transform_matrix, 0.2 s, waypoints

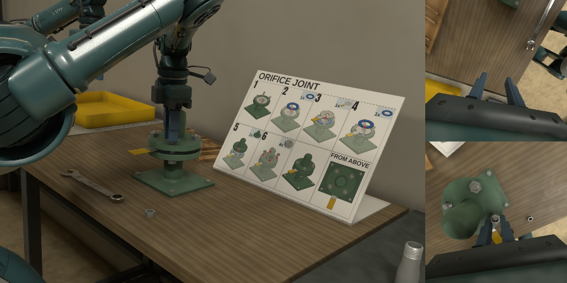R 385 44 134, 1 -1 -100, 5 -100 1, 18. L 256 332 222, 0 0 -100, -88 -48 0, 40. Base. Camera 53 -894 412, 41 87 -28, 91 -40 8
right matrix: 0.999 0.048 0.010 0.385 0.048 -0.999 -0.007 0.044 0.009 0.008 -1.000 0.134; gripper: 0.018
left matrix: 0.477 -0.879 0.003 0.256 -0.879 -0.477 -0.003 0.332 0.004 -0.001 -1.000 0.222; gripper: 0.040
base: 0.000 0.000 0.000

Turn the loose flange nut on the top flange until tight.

right matrix: 0.996 0.083 0.010 0.386 0.083 -0.997 -0.007 0.044 0.009 0.008 -1.000 0.135; gripper: 0.028
left matrix: 0.477 -0.879 0.003 0.256 -0.879 -0.477 -0.003 0.333 0.004 -0.001 -1.000 0.222; gripper: 0.041
